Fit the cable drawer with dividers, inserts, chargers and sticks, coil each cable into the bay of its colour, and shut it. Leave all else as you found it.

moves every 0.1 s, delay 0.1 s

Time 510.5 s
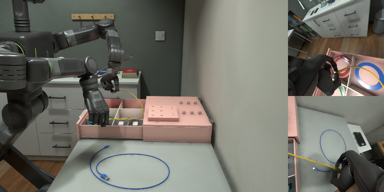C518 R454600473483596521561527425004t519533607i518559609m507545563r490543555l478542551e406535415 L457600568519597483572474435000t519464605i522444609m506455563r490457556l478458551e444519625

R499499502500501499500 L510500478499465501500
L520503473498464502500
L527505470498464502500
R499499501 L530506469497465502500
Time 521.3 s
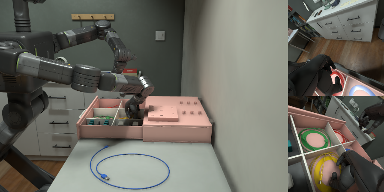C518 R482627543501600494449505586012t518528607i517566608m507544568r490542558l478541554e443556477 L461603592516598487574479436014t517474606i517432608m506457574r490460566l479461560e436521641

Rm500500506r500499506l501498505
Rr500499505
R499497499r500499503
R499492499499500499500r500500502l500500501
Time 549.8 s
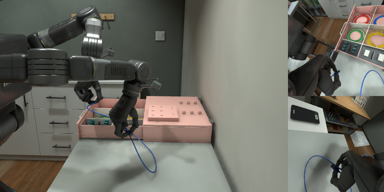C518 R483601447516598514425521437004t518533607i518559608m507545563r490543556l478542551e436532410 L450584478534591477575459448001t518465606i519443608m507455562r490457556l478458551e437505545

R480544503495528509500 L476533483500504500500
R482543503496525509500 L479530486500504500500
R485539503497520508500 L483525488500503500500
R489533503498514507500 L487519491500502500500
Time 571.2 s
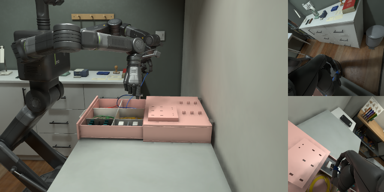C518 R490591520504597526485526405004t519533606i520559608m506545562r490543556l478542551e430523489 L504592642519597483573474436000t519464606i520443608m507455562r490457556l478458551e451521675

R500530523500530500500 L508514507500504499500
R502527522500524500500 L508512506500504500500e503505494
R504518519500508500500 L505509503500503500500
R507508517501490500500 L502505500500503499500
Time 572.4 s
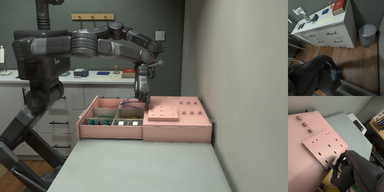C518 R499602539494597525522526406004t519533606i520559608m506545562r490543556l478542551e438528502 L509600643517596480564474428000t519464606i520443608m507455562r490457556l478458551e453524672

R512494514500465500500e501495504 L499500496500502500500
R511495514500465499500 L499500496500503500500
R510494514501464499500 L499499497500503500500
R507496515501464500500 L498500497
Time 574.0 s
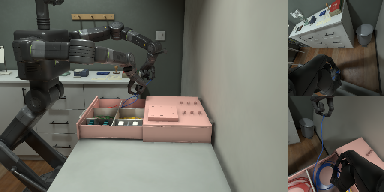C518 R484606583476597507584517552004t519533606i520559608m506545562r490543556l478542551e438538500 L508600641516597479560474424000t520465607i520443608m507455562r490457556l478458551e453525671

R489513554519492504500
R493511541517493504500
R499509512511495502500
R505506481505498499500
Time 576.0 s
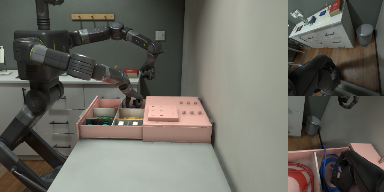C518 R483627577497600495575505566004t519533606i520559608m506545562r490543556l478542551e435549496 L508600641516597479560474424000t518460607i520448608m507457573r490460565l479462559e453525671

Lt500497498i500503498m500500497r500500497l501500497
Lt500498499r500500497l501500497
Lm500500497r500500497l501500497
Lm500500497r500499498l500499498
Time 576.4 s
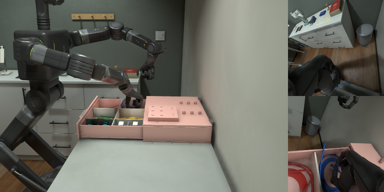C518 R483627577497600495575505566004t519533606i520559608m506545562r490543556l478542551e435549496 L508600641516597479560474424000t518459606i519448607m507457571r490460563l479461557e453525671

hold
Lr500499499l500499499
hold
Li500502499
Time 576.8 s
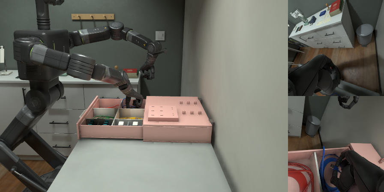C518 R483627577497600495575505566004t519533606i520559608m506545562r490543556l478542551e435549496 L508600641516597479560474424000t518459606i519448607m507457569r490459561l479460555e453525671

hold
Lt500499499
hold
hold
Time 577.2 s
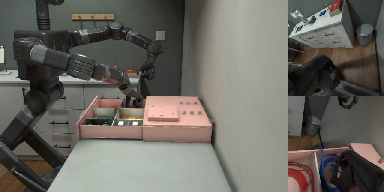C518 R483627577497600495575505566004t519533606i520559608m506545562r490543556l478542551e435549496 L508600641516597479560474424000t518460606i519448607m507457569r490459561l479460555e453525671

hold
hold
hold
hold
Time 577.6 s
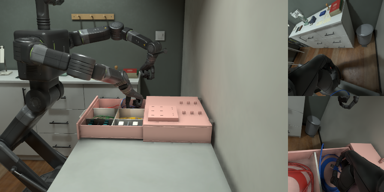C518 R483627577497600495575505566004t519533606i520559608m506545562r490543556l478542551e435549496 L508600641516597479560474424000t518460606i519448607m507457568r490459561l479460555e453525671

hold
hold
hold
hold
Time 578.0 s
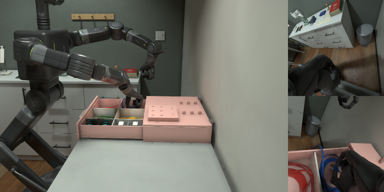C518 R483627577497600495575505566004t519533606i520559608m506545562r490543556l478542551e435549496 L508600641516597479560474424000t518460606i519448607m507457568r490459561l479460555e453525671

hold
hold
hold
hold
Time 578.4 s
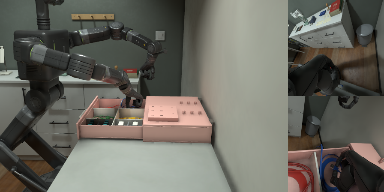C518 R483627577497600495575505566004t519533606i520559608m506545562r490543556l478542551e435549496 L508600641516597479560474424000t518460606i519448607m507457568r490459561l479460555e453525671

hold
hold
hold
hold
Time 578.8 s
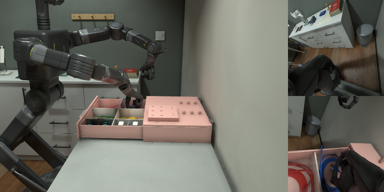C518 R483627577497600495575505566004t519533606i520559608m506545562r490543556l478542551e435549496 L508600641516597479560474424000t518460606i519448607m507457568r490459561l479460555e453525671

hold
hold
hold
hold
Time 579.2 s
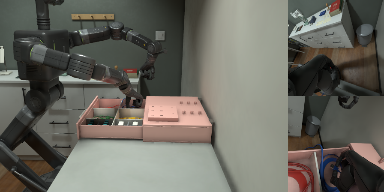C518 R483627577497600495575505566004t519533606i520559608m506545562r490543556l478542551e435549496 L508600641516597479560474424000t518460606i519448607m507457568r490459561l479460555e453525671

hold
hold
hold
hold
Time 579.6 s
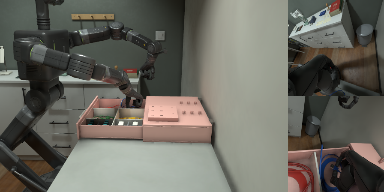C518 R483627577497600495575505566004t519533606i520559608m506545562r490543556l478542551e435549496 L508600641516597479560474424000t518460606i519448607m507457568r490459561l479460555e453525671

Lt500498499
hold
hold
hold
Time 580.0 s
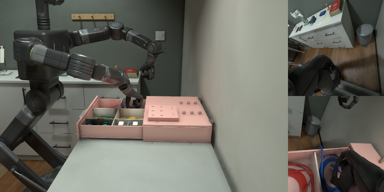C518 R483627577497600495575505566004t519533606i520559608m506545562r490543556l478542551e435549496 L508600641516597479560474424000t518460606i519448607m507457568r490459561l479460555e453525671

hold
hold
Rt501517491
hold
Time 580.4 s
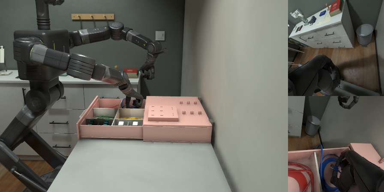C518 R483627577497600495575505566004t519533606i520559608m506545562r490543556l478542551e435549496 L508600641516597479560474424000t518460606i519448607m507457568r490459561l479460555e453525671

hold
hold
hold
hold
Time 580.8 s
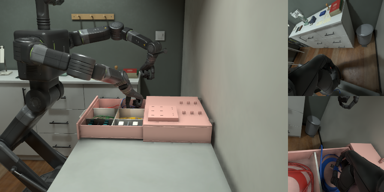C518 R483627577497600495575505566004t518533606i520559608m506545562r490543556l478542551e435549496 L508600641516597479560474424000t518460606i519448607m507457568r490459561l479460555e453525671

hold
hold
hold
hold
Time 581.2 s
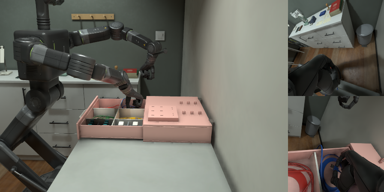C518 R483627577497600495575505566004t518533606i520559608m506545562r490543556l478542551e435549496 L508600641516597479560474424000t518460606i519448607m507457568r490459561l479460555e453525671

hold
hold
hold
hold
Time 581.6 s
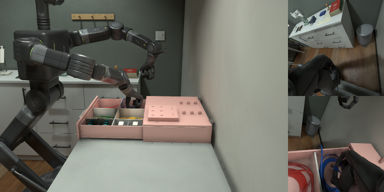C518 R483627577497600495575505566004t518533606i520559608m506545562r490543556l478542551e435549496 L508600641516597479560474424000t518460606i519448607m507457568r490459561l479460555e453525671

hold
hold
Rt501511494i501488493 Lt500499499i500501499
Rt500503499i500497499 Lt500503500i500496500m500500502r500500501l500500501
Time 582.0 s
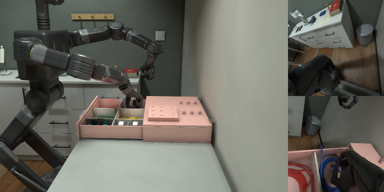C518 R483627577497600495575505566004t518533606i520559608m506545562r490543556l478542551e435549496 L508600641516597479560474424000t518460606i519448607m507457568r490459561l479460555e453525671

Rt500499500i500501500 Lt500510501i499489501m499500504r500500502l500500502
Rt500498500i501502500 Lt499511499i498486500m499500505r500499503
Rt500497501 Lt499510500i498489500m500500502r500500503l500500502
Rt500497501i500502500 Lt500505500m500500502l500500502
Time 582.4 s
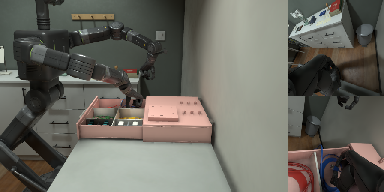C518 R483627577497600495575505566006t518532607i519561608m506545562r490543556l478542551e435549496 L508600641516597479560474424005t518468606i518438608m506457572r490459563l478460557e453525671

Rt500494501i499506500m500499503r500499502l500499501
Rt500496500m500499506r500500504l500500503 Lr500501501
Rt500498499i499504500r500499504l500499504 Lr500501501l501501501
Rm500500506 Li500501500
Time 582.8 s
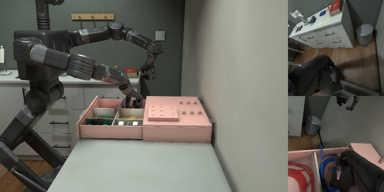C518 R483627577497600495575505566014t518526608i518566608m506544566r490542558l478541553e435549496 L508600641516597479560474424013t517473606i517432608m506457574r490459565l478460559e453525671

Rm500500506r500497504l501497504
Rr500498504l501498503
R499497500i499500500r500499505l501499503
R499490500499500501500r500500502
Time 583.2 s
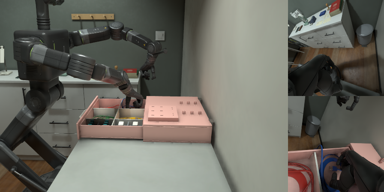C518 R483627577497600495575505566015t518526607i518568608m506544573r490540564l478539558e435549496 L508600641516597479560474424013t518473606i517433608m506457574r490460566l479461559e453525671

R499481499498500503500r500500502 L497500498500499501500
R499468498497501506500m500500501 L493502493499497503500
R499461494496502507500 L487506486497495507500
R499460485496505507500 L479512476494490513500
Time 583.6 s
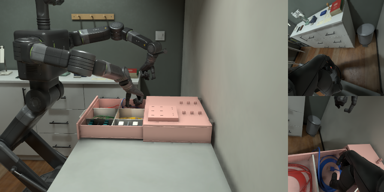C518 R483618576492599492576511565015t518526607i517568608m506544574r490540566l479539559e436541496 L507601639514597479562475426013t518473606i517433608m506457574r490460566l479461559e454526670

R498466473496509506500 L472517469492486517500
R498474460497513505500 L467520463490484519500
R497479452497516504500 L465520461488483520500
R496483448498518504500 L464521461485481519500
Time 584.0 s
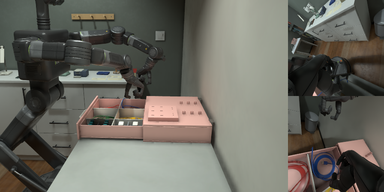C518 R482606564483598489582520553015t518526607i517568608m506544574r490540566l479539559e431533488 L495608627496595469580484442013t518473606i517433608m506457574r490460566l479461559e456535665

R496484451498519504500 L465521463484481518500
R494486455498521503500e480489478 L465521465483481516500
R491488462499523502500e481490481 L469518469484482514500
R488491468499527502500e483492484 L476513477487486510500
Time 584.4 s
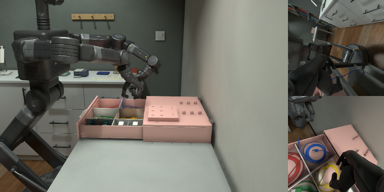C518 R480601547477597492591524533015t518526607i517568608m506544574r490540566l479539559e424530480 L483615613486586450593494463013t518473606i517433608m506457574r490460566l479461559e455544668

R486492473500529501500e484495485 L484508485491491506500
R485493476500530500500e486495488 L492504492495495502500e498505505
R484495477500530500500
R485493478500531500500
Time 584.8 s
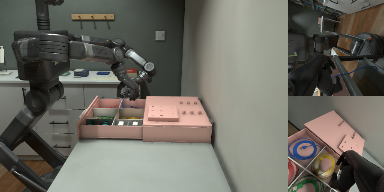C518 R475598536474597502597526496015t518526607i517568608m506544574r490540566l479539559e417528474 L476620605485577438597500478013t518473606i517433608m506457574r490460566l479461560e453551672

R484495478499531501500
R484494478499531501500
R484493478500530500500
R484494478500530500500
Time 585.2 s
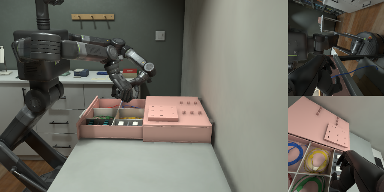C518 R469596527477597512586526456015t518526607i517568608m506544574r490540566l479539559e412527470 L476619605486577437598500478013t518473606i517433608m506457574r490460566l479461560e453550672

R484494478500531500500
R484494479500531501500e491497495
R484494478500531501500e490495495
R484494478499531500500
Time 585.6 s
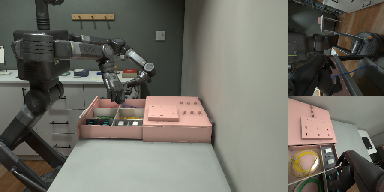C518 R463594519484596521561526425015t518526607i517568608m506544574r490540566l479539559e407527467 L476619605486577437598500478013t518473606i517433608m506457574r490460566l479461560e453550672

R484494479499530500500
R485493480500529500500
R487495483500525501500
R490496487500520501500
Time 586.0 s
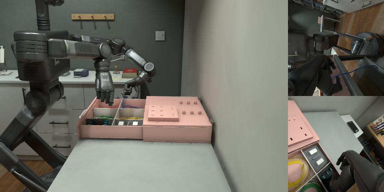C518 R457592510495596526521526406015t518526607i517568608m506544574r490540566l479539559e401526464 L476619605486577437598500478013t518473606i517433608m506457574r490460566l479461560e453550672

R494497492500513500500
R497498496
hold
hold
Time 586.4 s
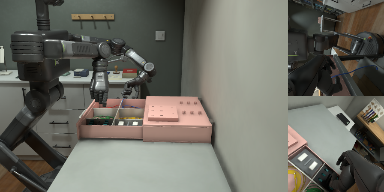C518 R455591506499596526506526404015t518526607i517568608m506544574r490540566l479539559e400527463 L476619605486577437598500478013t518473606i517433608m506457574r490460566l479461560e453550672

hold
hold
L500499501
R499499502
L500499501
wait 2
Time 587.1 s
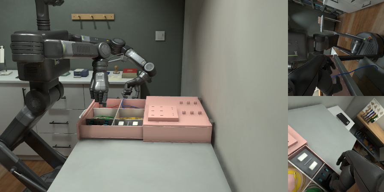C518 R455591507499596526506526404015t518526607i517568608m506544574r490540566l479539559e400527463 L476619605486577437598500478013t518473606i517433608m506457574r490460566l479461560e454550672

L499501500
L498503498
L497506495
L496509492
L496512491
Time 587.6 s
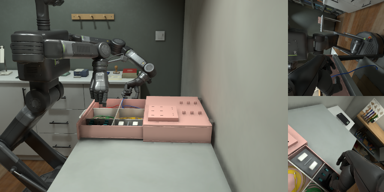C518 R455591507499596526506526404015t518526607i517568608m506544574r490540566l479539559e400527463 L476621604486577437598500478013t518473606i517433608m506457574r490460566l479461560e454551671

L496513490
L496512491
L496510491
L497507494500500500500
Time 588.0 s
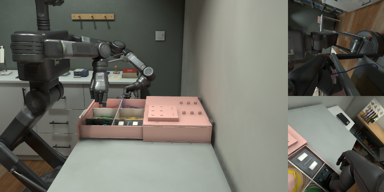C518 R455591507499596526506526404015t518526607i517568608m506544574r490540566l479539559e400527463 L474626600486577437598500478013t518473606i517433608m506457574r490460566l479461560e454555667

L497505496
L498502498
hold
hold
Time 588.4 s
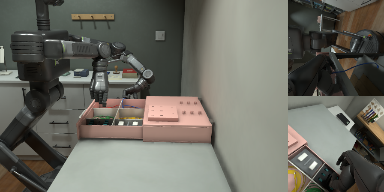C518 R455591507499596526506526404015t518526607i517568608m506544574r490540566l479539559e400527463 L474629598486577437598500478013t518473606i517433608m506457574r490460566l479461560e454556666

hold
hold
hold
Lt500496500i501504500
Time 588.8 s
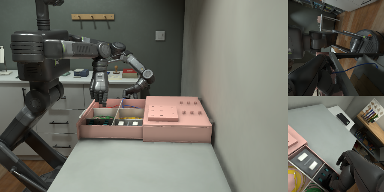C518 R455591507499596526506526404015t518526607i517568608m506544574r490540566l479539559e400527463 L474629598486577437598500478013t518473606i517433608m506457574r490460566l479461560e454556666

Lt500495500i501505500
Li501505500
Li500505500
Lt500499500i500505500
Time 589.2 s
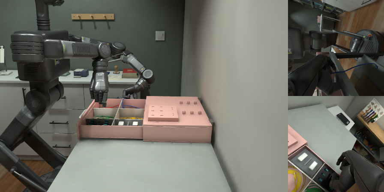C518 R455591507499596526506526404015t518526607i517568608m506544574r490540566l479539559e400527463 L474628598486577437598500478006t518468606i518438608m506457574r490460566l479461560e454556666

Lt500498500i500505500
Lt500497500i501505500
Lt500497500i501505500
Lt500497500i501505499
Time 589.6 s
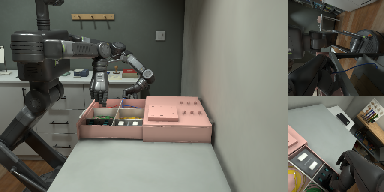C518 R455591507499596526506526404015t518526607i517568608m506544574r490540566l479539559e400527463 L474628598486577437598500478001t518466606i519443608m506457574r490460566l479461560e454556666

Lt500497500i500505499
Lt500497500i500505499
Lt500497500
Lt500495500i501505499
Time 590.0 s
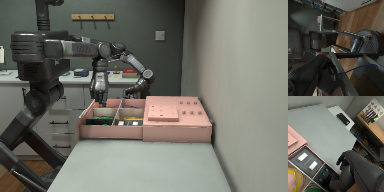C518 R455591507499596526506526404015t518526607i517568608m506544574r490540566l479539559e400527463 L474628598486577437598500478000t518464607i519448608m506457574r490460566l479461560e454556666

Li501504498
Lt500498498i501502498
Lt500495497i501505496m500500499r500500499l500500499
Lt500493496i501508495m500500497r500500497l500500497
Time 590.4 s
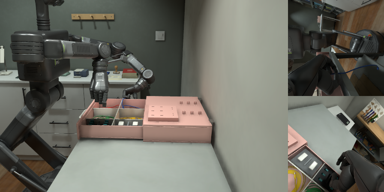C518 R455591507499596526506526404015t518526607i517568608m506544574r490540566l479539559e400527463 L474628598486577437598500478000t518462608i519448609m506457574r490460566l479461560e454556666

Lt500492496i501508495
Lm500500497r500500497l501500497
Lm500500497r500500497
Lm500500497r500500497l501499498
